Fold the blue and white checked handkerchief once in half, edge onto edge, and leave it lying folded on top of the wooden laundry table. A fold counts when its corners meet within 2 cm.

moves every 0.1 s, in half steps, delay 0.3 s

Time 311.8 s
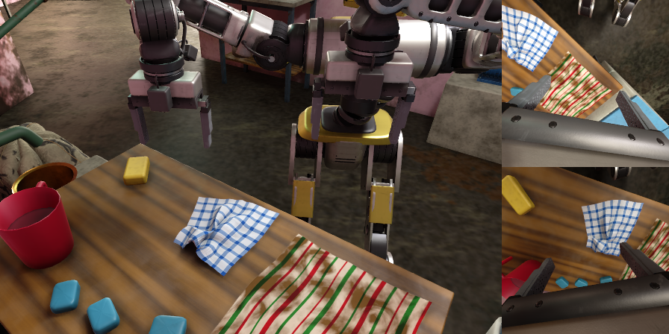C537 R464588389500600500599500488110e445533459 L540575371500600500599500488110e610535382

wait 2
R496500502500502500500
R489502504498506499500
R481504508497510500500
R474506510497514500500e495510519
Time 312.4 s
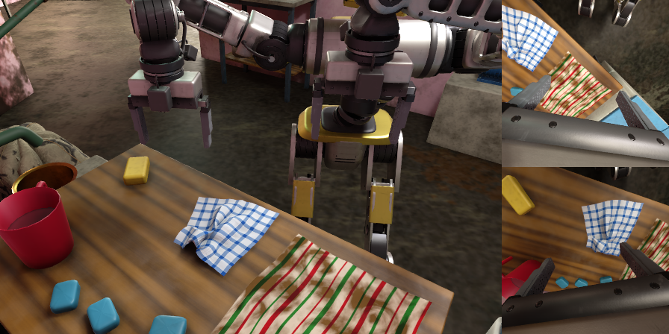C537 R464588389500600500599500488110e445533459 L540575371500600500599500488110e610535382

R470508511498516499500e495510522
R467510512497518497500e492520525
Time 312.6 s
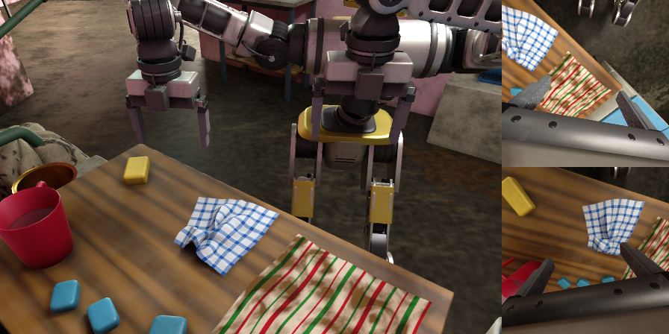C537 R463588390500600499599500485110e445534460 L540575371500600500599500488110e610535382

R465514515497520497500e490528525
R463520516497522497500e490532525
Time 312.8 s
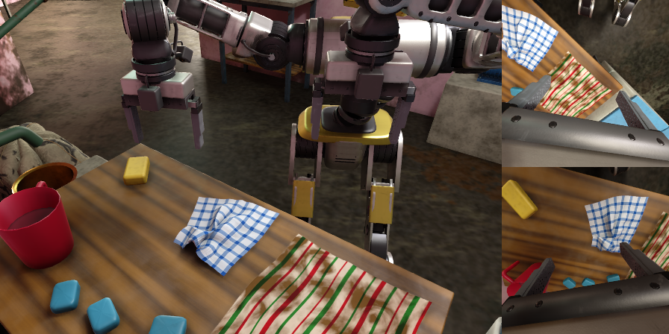C537 R459589391500600498597499478110e444536463 L540575371500600500599500488110e610535382

R465526515498524496500e490534525
R470530511498524493500e489540520
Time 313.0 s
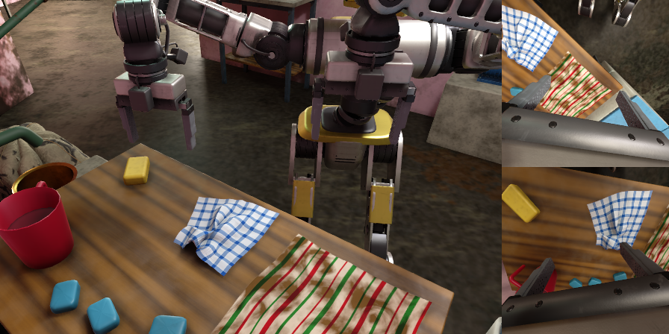C537 R456590392501600497596498472110e443538464 L540575371500600500599500488110e610535382

R474534510498522493500e489546517
R482540506498522493500e490550510
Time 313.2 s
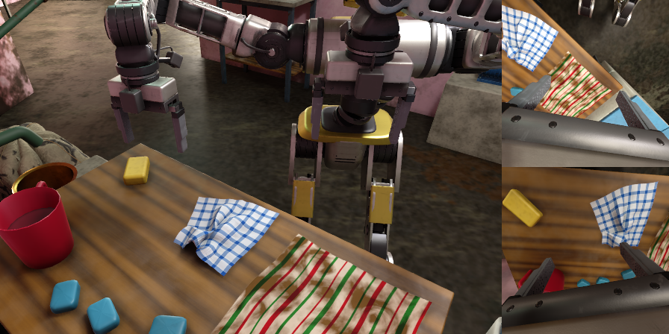C537 R452592394502600496593496464110e442542467 L540575371500600500599500488110e610535382

R490542500499520494500e490552502
R497544495501516493500e491554495
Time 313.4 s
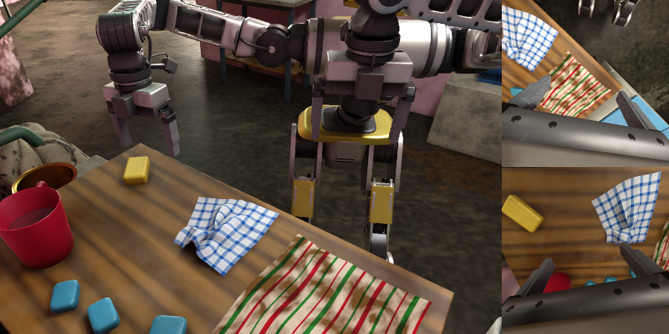C537 R449596395505600494589493456110e441546469 L540575371500600500599500488110e610535382

R503544487501514493500e492554488
R511542480501512496500e492548478
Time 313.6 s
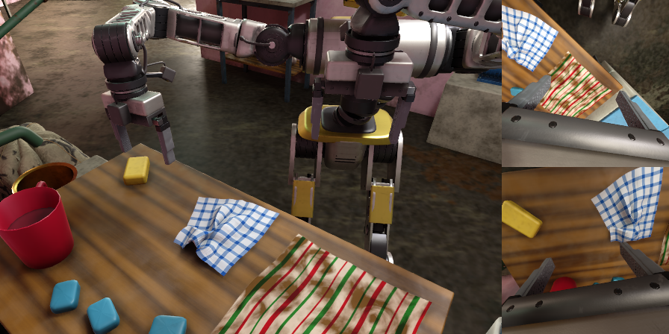C537 R447600395507600493585490449110e440552471 L540575371500600500599500488110e610535382

R518540476503508497500e496546471
R523534469501506498500e498540465 Le500500500
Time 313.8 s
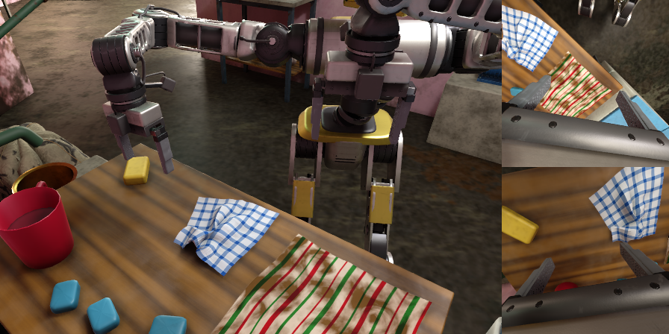C537 R447605395510599493582488444110e439557470 L540575371500600500599500488110e610535382

R524528465502504501500e496532461
R527522460502502504500e500526456
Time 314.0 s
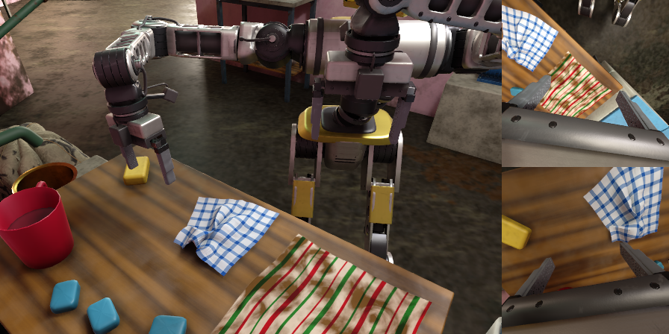C537 R448610392511599493579487440110e438563468 L540575371500600500599500488110e610535382

R529518462501500506500e501518457
R528512463499500507500e504512454
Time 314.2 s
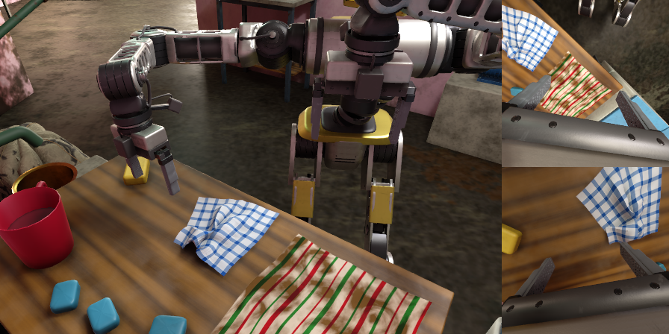C537 R450613389511599493578487439110e438567465 L540575371500600500599500488110e610535382

R525506463501498508500e504506457
R522502467500498510500e506502458
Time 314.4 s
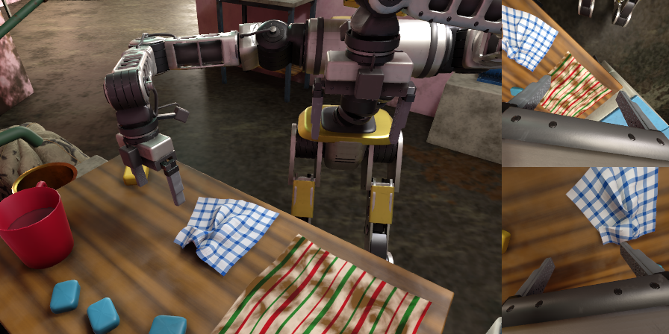C537 R454616384509599494578489438110e438570459 L540575371500600500599500488110e610535382

R517498470500498510500e505496465
R516498474498498509500e505492468
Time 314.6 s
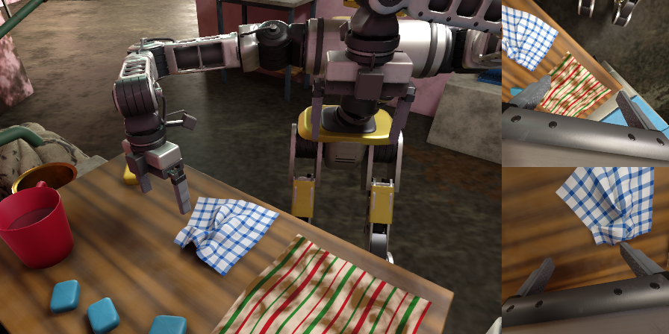C537 R457617379506600495579492439110e439572452 L540575371500600500599500488110e610535382

R512496476498500509500e505494475
R510494482498500509500e504492480
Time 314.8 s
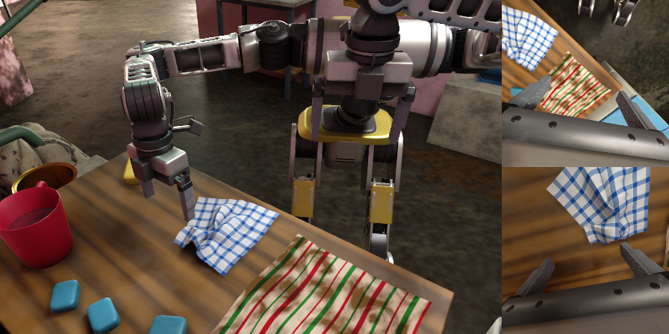C537 R459617377503600494579494439110e439572450 L540575371500600500599500488110e610535382

R506496487499500507500
R505496491499498504500
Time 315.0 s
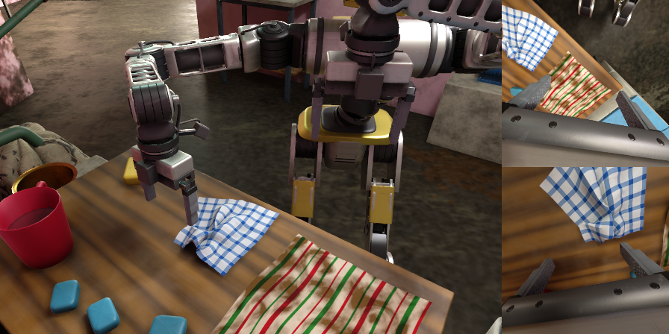C537 R460616374499600494580497439110e440571446 L540575371500600500599500488110e610535382

hold
hold
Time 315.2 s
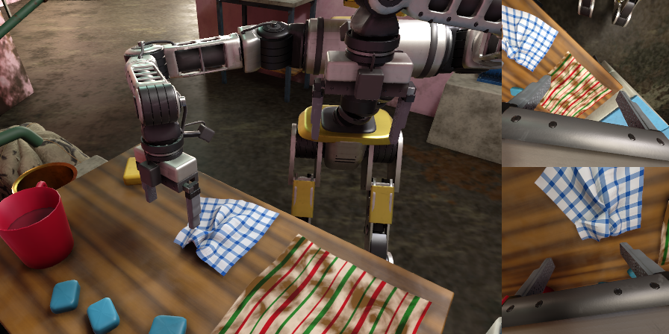C537 R461616372495600493580500439110e440570443 L540575371500600500599500488110e610535382

R500500500
hold
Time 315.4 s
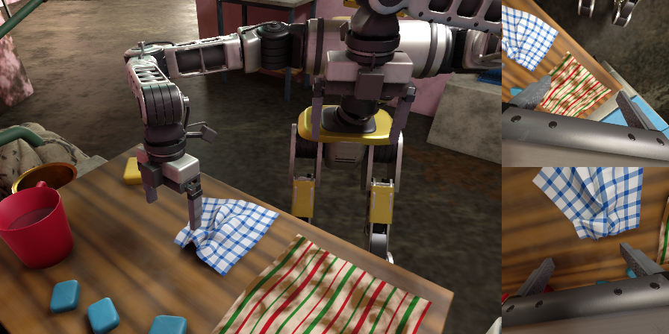C537 R462615371495600493580500440110e440570443 L540575371500600500599500488110e610535382

hold
R500506500500500500487 L485522509496508502487
R500510500500500500469 L469546516491516505469
R500514500 L457564524486524507500
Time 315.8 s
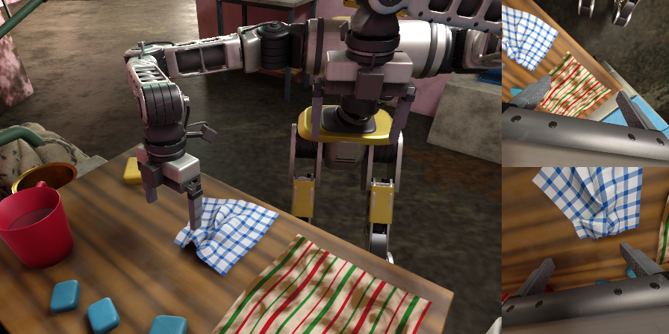C537 R462615371495600493580500440110e440570442 L540575371500600500599500488110e610535382

R500514500500500500482 L452572527484528507481
R500514500 L449576528482528509500
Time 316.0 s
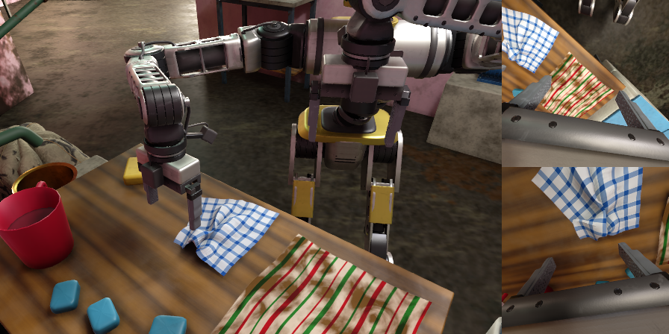C537 R462616371495600493580500440090e440570442 L538578372499600498599501484093e609536382

R500516500500500500481 L449576528482528509482
R500516500 L449576528482528509500
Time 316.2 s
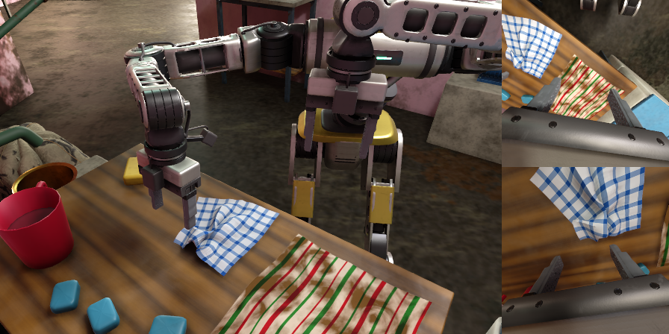C537 R462618371495600493580500440065e441571443 L533585375496600492597502474065e608538381

R500516500500502500481 L447576529482528509481
R500516500 L447576529484528510500
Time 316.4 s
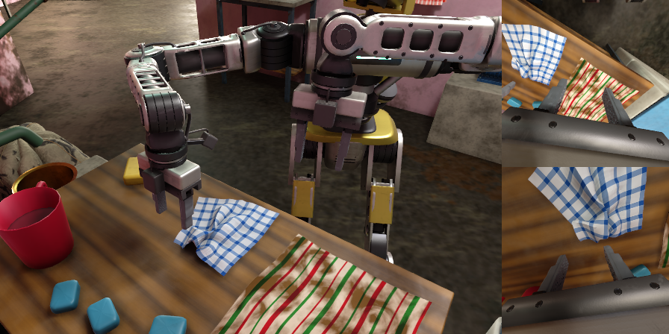C537 R462620371495600493580500440041e440571443 L526596379491598485592503461042e603543380

R500516500500500500485 L449578528484528510484
R500516500 L452578527482528509500
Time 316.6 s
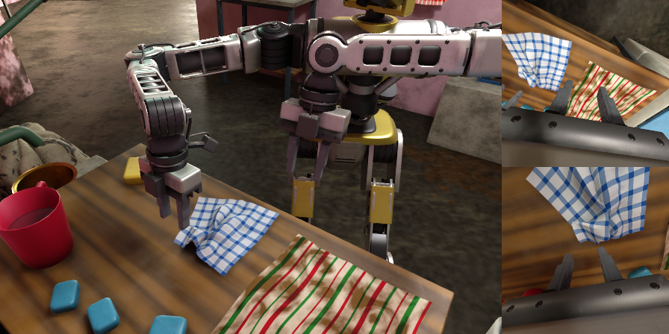C537 R462621371495600493580500440027e440572443 L522602381487597481589503454028e601545381

R498520499500500500495 L453578526484526507495
R500538500 L466578519488520505500
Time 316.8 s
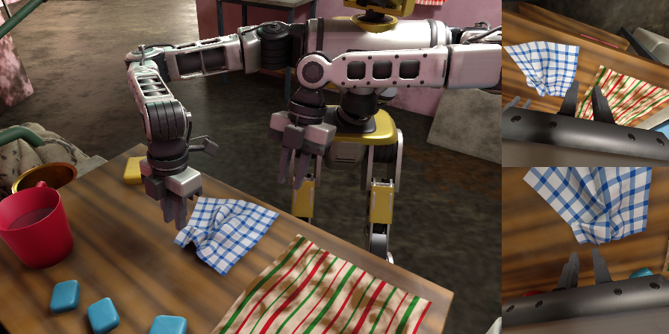C537 R462623371495600493579500439008e441572443 L516611384481595477583503445009e597548381

R500556500 L481576510495510503500
R500556500 L492564504499504502500
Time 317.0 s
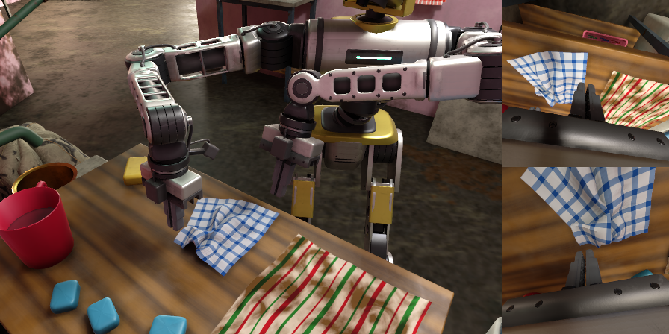C537 R462625371495600493580500440000e441572443 L511619387476593473577501436000e593552382

R500544500 L497548500
R500526500 L500524500
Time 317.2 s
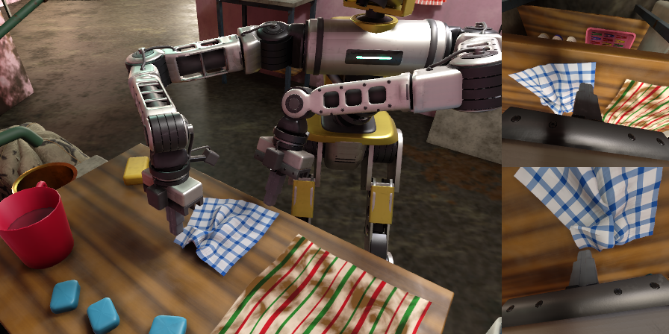C537 R462630371495600493580500439000e441573443 L507628389472592471572500431000e589556383

L502508501
hold
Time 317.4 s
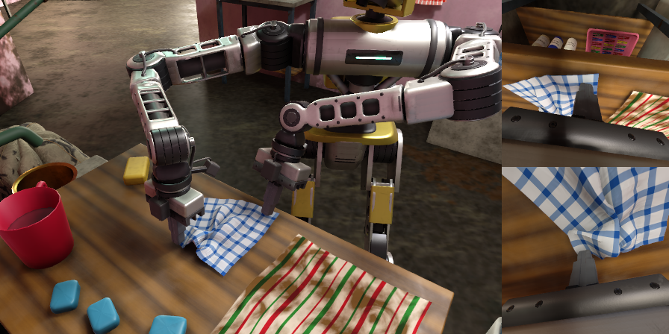C537 R462636371495600493580500439000e441575443 L507635389472591471572500430000e587560383

hold
R488510493 L505508494
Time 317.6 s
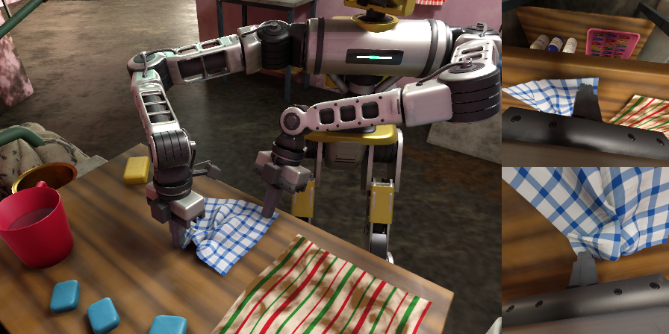C537 R462636371494600493579500439000e441576443 L507636389471591470572500430000e587562383

R473508486 L511506486
R459508484 L520506475
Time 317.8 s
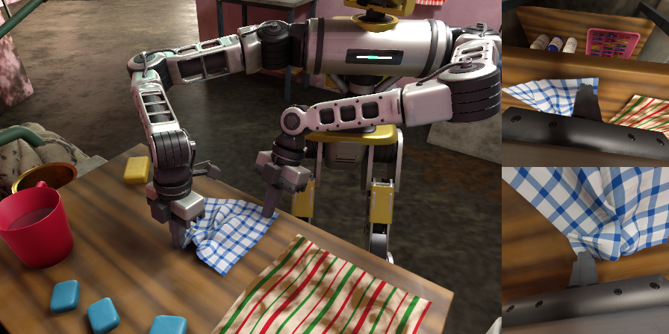C537 R462636371494600493579500439000e441576443 L507636389471591470572500430000e587562383

R457508493 L527506468
R468508517 L527506468
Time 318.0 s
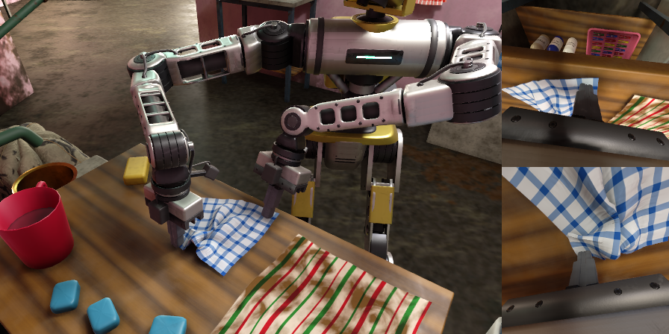C537 R460636370495600493580500439000e441576442 L507636389471591471571500430000e587562383

R483508540 L524506468
R493508546 L523506472
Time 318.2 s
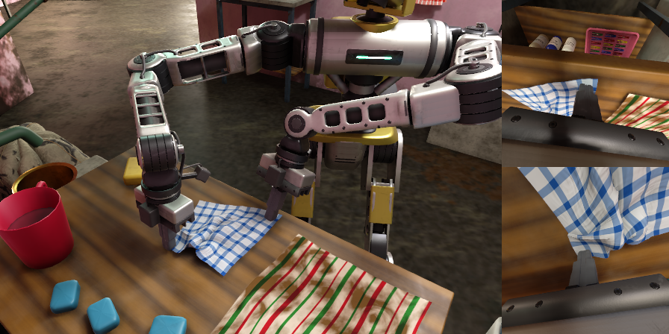C537 R455636369495600493580500440000e441576442 L510636386471591471571501430000e591561381

R499508543 L519506477
R498508527 L513506485
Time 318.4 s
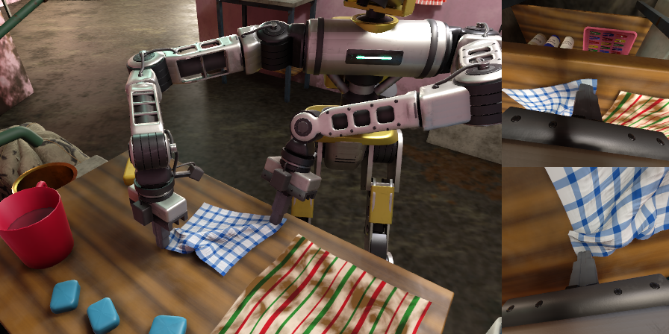C537 R454636371495600493580500439000e441575444 L511636384471591471571501430000e592561381

hold
R499508504
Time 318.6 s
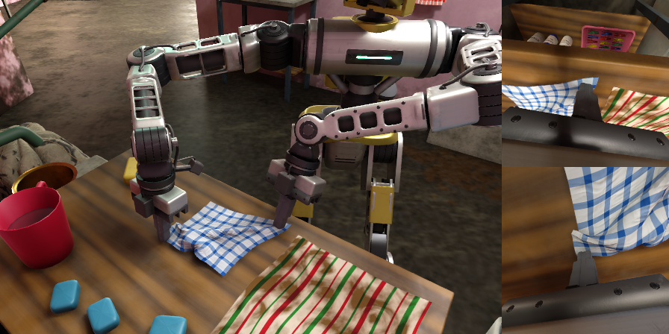C537 R453636376495600492580500440000e439574448 L513636381471591471571501430000e594561380

hold
hold
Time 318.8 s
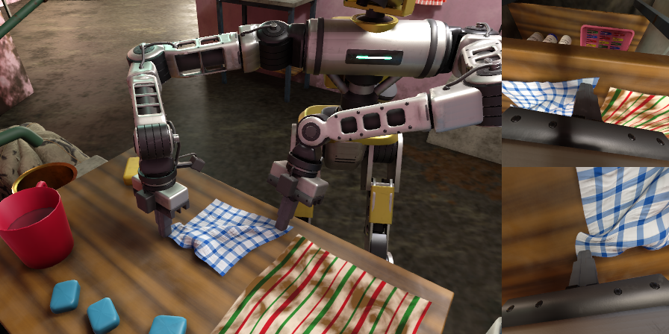C537 R453636378495600492580500439000e439573451 L514636380471591471572501430000e595561379

L495486503500502503500
L480460509501508508500
L453456523500512516500
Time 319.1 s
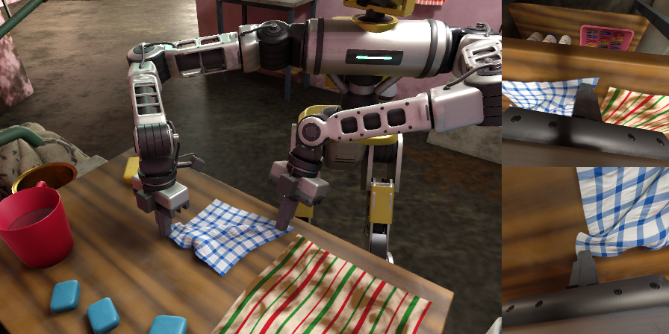C537 R453636378495600492580500439000e439573451 L514636380471591471572501430000e596561379

L431474534499514517500
L417490541500516518500
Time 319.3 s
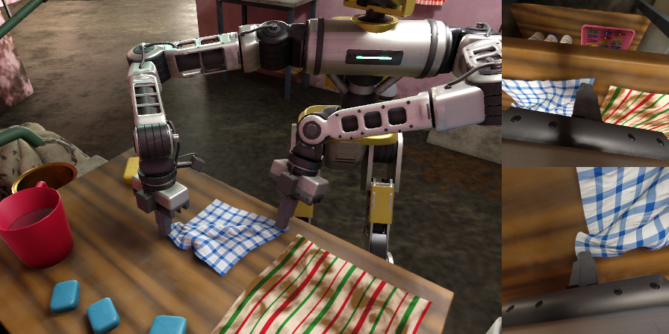C537 R453636378495600492580500439000e439573451 L513633381469591471570502429000e596560379

L414496541499516520500
L415498544499516520500
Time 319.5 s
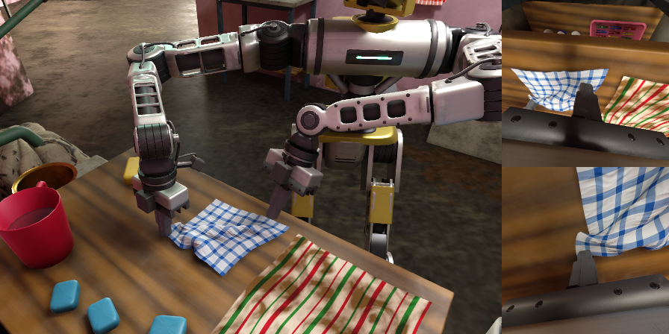C537 R453636378495600492580500439000e439573451 L507629384462588473566506426000e595559380

L416500542500514518500
L431504534500512516500
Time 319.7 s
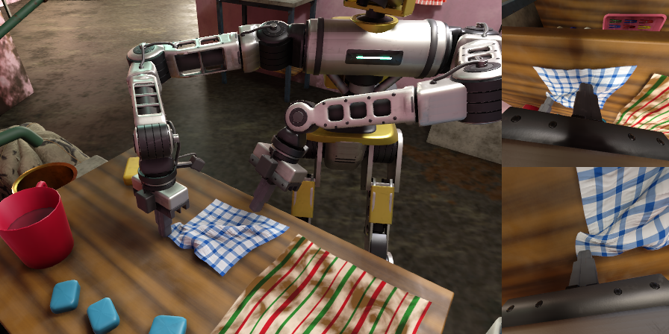C537 R453636378495600492580500439000e439573451 L498628388454585476561511422000e591561381

L451508525500510513500e481548513
L461510519501510511500e500596510
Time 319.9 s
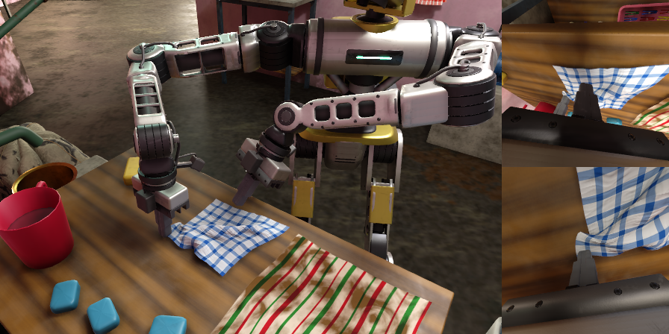C537 R453636378495600492580500439000e439573451 L488628393447582478556515418000e586563384

L467516515501506508500e502628523
L482530506499504507500e505606525
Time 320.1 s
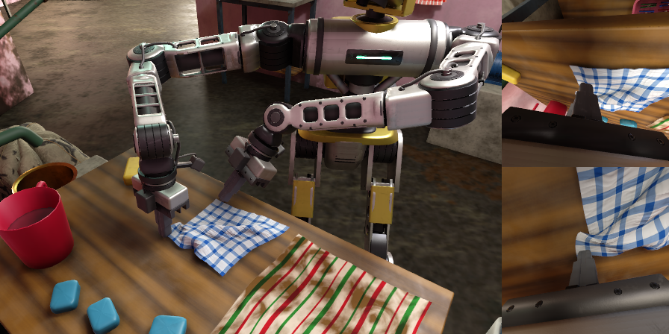C537 R453636378495600492580500439000e439573451 L482629396441579481551517416000e581566387

L493538502e507560516
L498524499
